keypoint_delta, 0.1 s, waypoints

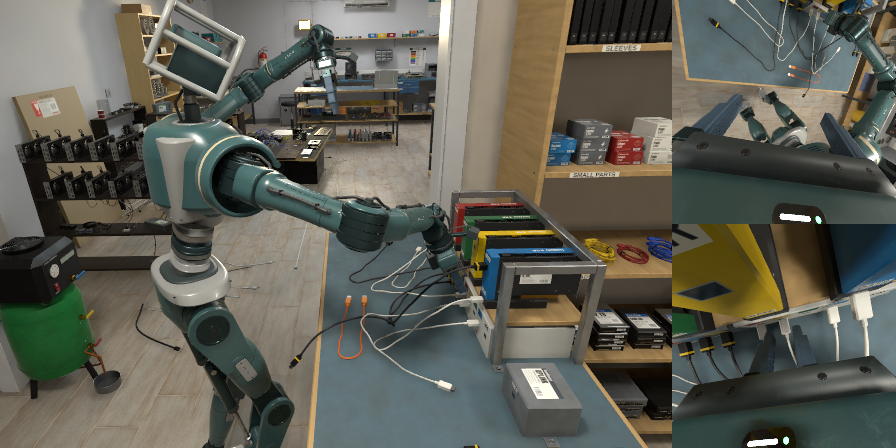R 303 591 974, 44 90 -1, -4 1 -100, 25. L -11 185 1342, 16 90 -41, -9 -40 -91, 110. Base. Camera 1514, -1 39 92, 100 3 0

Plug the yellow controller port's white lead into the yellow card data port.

R483415490479510493472510494 L500500500500500499499500499 B500500500
